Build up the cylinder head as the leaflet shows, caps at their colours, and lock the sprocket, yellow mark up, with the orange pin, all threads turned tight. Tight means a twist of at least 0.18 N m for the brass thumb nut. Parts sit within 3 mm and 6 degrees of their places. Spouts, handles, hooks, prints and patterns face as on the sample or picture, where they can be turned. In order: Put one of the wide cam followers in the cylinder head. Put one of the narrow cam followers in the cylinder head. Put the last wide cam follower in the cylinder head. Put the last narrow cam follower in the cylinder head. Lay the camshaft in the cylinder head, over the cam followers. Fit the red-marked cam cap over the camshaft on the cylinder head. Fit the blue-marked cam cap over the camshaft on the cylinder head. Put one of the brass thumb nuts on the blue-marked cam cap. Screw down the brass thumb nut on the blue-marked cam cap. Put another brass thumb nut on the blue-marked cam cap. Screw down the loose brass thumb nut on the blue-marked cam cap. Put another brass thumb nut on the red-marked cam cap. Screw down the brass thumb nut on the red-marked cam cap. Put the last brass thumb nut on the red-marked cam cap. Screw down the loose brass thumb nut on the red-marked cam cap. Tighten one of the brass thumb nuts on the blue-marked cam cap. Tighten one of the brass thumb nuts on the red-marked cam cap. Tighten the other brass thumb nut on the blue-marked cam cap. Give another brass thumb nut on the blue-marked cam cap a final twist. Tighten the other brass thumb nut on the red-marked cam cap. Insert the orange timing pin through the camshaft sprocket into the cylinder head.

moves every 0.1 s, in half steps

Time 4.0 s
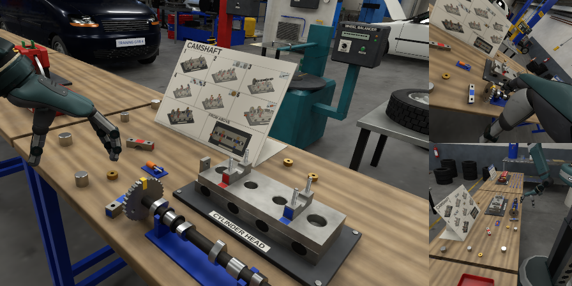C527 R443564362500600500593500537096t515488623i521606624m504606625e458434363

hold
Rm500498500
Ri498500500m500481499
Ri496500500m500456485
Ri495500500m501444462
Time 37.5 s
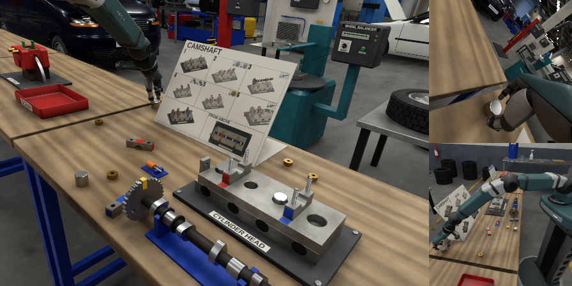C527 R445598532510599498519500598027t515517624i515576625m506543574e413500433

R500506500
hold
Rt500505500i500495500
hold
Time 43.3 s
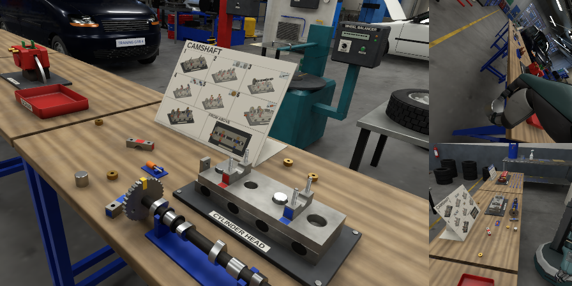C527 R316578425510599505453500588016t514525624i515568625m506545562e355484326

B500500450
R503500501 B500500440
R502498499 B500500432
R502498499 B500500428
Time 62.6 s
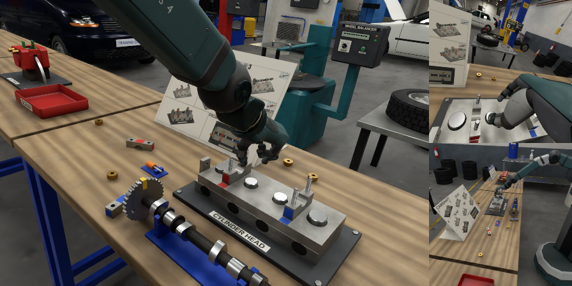C527 R522575387489592537596500529018t515524624i515570625m507544568e448478306

R500468500m500500502
R499486501m500500502
R499498501m500500502
hold
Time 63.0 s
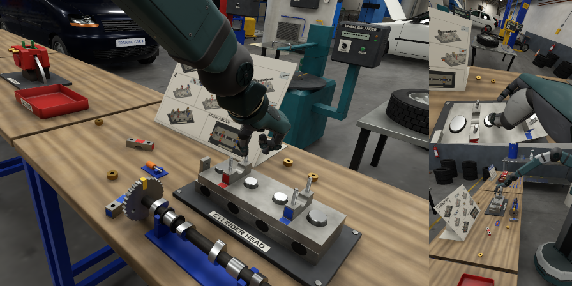C527 R522570387489592537596500529018t515524624i515570626m507544571e448476305

Rm500500502
Rt500499500i500501500m500500502
Rt500492502i500510502m499500512
Rt500479502i500523501m498514535
Rt500473501i503527500m496544549
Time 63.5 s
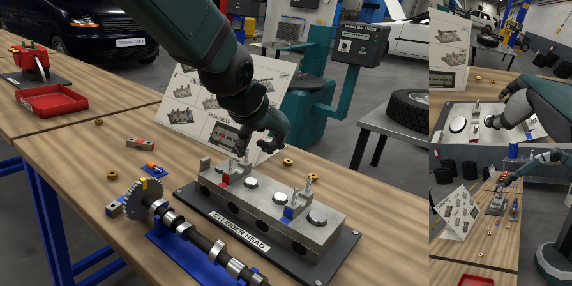C527 R522570388488592537596500529030t515516626i515580627m506543586e448476305

Rt500472497i503524497m498558540
Ri506515497m499552519
Ri504508498m501525502
Rt500496499m501511499
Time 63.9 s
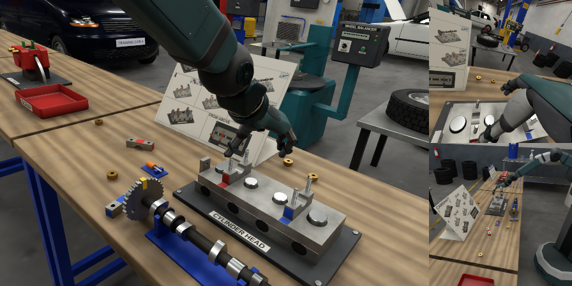C527 R522571388488592537596500529096t515489623i521606624m504603625e448476305

hold
hold
hold
R482486484492492497500t500512501i500488501m500488500
R462476467486484494500
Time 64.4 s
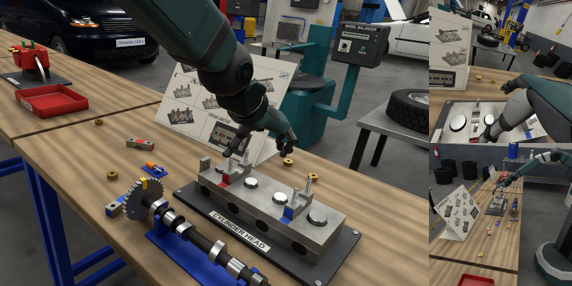C527 R520570386488593534595500531096t515490624i521603625m504604625e447474304

R447478454482478493500t500514501i500486501m500488500
R439494448478474491500t500512500i500489500m500488500
R436506445479470490500t500513500i500488500m500488500
R434514444479470490500t500512500i500489500m500488500
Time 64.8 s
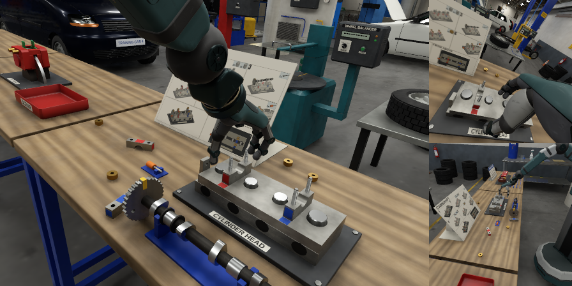C527 R508568375490598519588499548065t515507624i521586626m504587625e442461300

R432520444480470488500t500506500i500494500
R432526444480470488500t500505500m500498500
R433532445483470488500t500502500i500496500m500496500
R439538448485472487500t500503500m500496500
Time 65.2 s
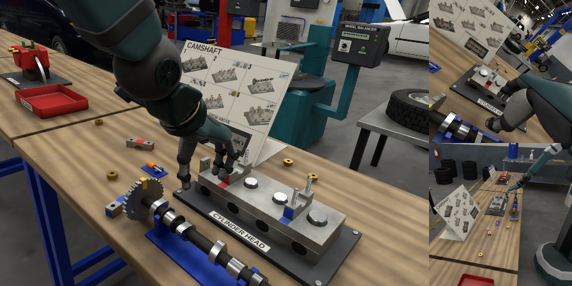C527 R494573362497600504575499566051t515514624i521580626m504581625e437453298

R454540461489480491500i500498500m500499500
R471540475493488496500t500511499i500493499m500497499
R486526488496494499500t500503500i500497500m500499500
Rt500509499i500493499m500495499
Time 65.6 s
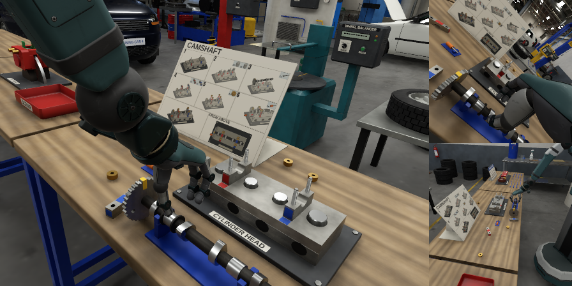C527 R488581356502600499567500574039t515521624i521573625m504577625e437454298

Rt500496500i500503500m500499500
R500498500500500500500
R501502501
R503516503
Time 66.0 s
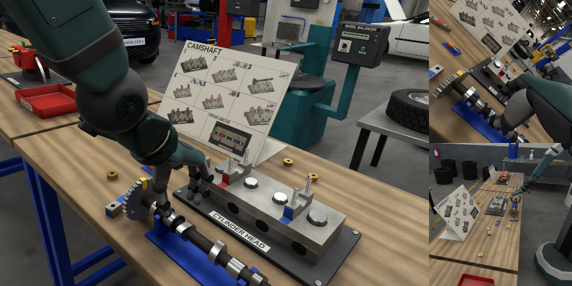C527 R487581356502600498567500574042t515518624i521576625m504576625e437454298

R501532504
R501538504
R503534503
R503530500
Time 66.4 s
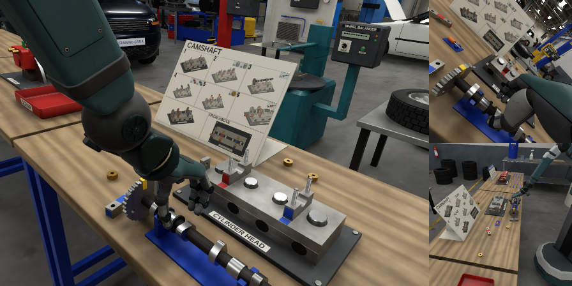C527 R488588357502600498567500574043t515517624i521576625m504576625e440459301

R500530497
R499528499
R500524500
R500516500
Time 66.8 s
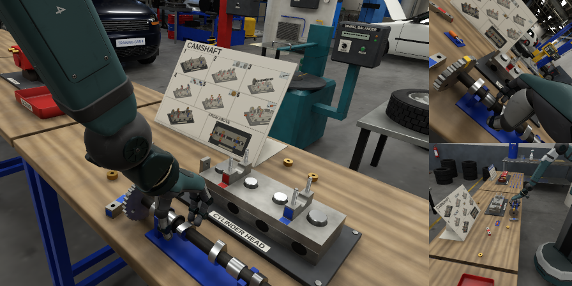C527 R488593356502600498567500574043t515517624i521576625m504576625e442463303

hold
hold
Rt500505500i500495500m500496500
hold
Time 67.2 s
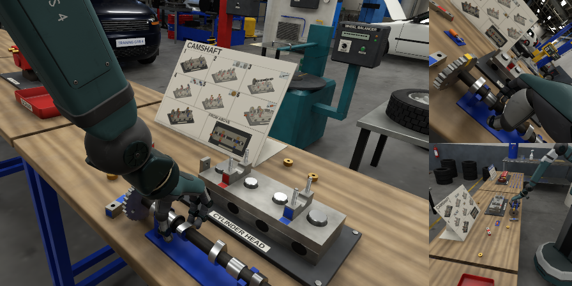C527 R488595356502600498567500574040t515519624i521574625m504574625e442464303

hold
Rt500504500i500496500m500496500
Rt500503500i500496500m500496500
Rt500503500i500496500
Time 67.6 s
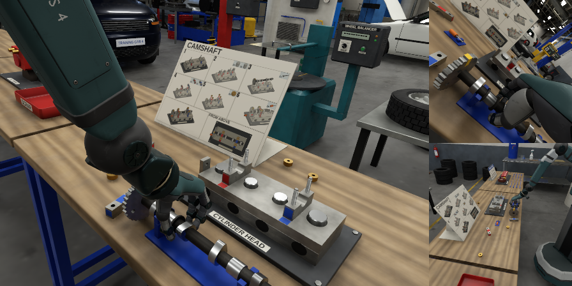C527 R488595356502600498567500574030t515524624i521569625m504569625e442464303

Rt500503500i500496500m500496500
Rt500503500i500501500m500501500
Rt500503500i500501500
Rt500504500
hold
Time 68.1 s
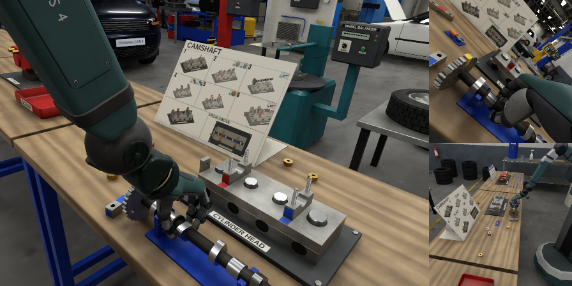C527 R488595356502600498567500574027t516527624i521569625m504570625e442464303

Rt500504500
Rt499504500
hold
Rt499501500
Rt501508497i500493498m500497499
Rt501516495i500488497m500495499
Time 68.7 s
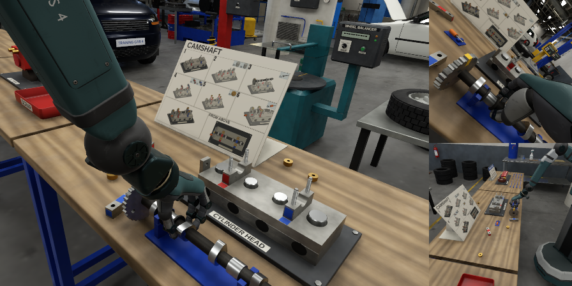C527 R488595356502600498567500574023t516531624i521569625m504570625e442464303

Rt501512496i500491498m500496499
R501494501t501514495i500491498m500495499
R500478503t501517494i500492498m500494498
R500458503t500519493i500491498m500493498
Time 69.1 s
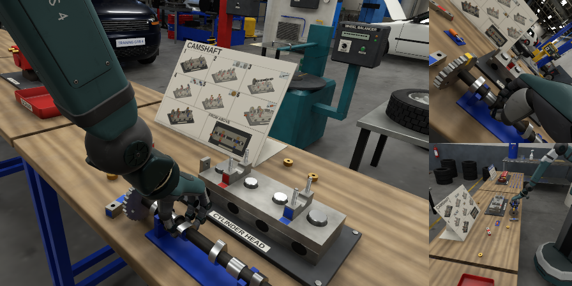C527 R488594356501600498567501574018t517533624i521564624m504570625e442463303

R500438503t501522491i500489496m500491496
R499434501t501522490i500489496m500491496
R499452501t501512495i500491497m500495499
R501466501i499490497m500497500
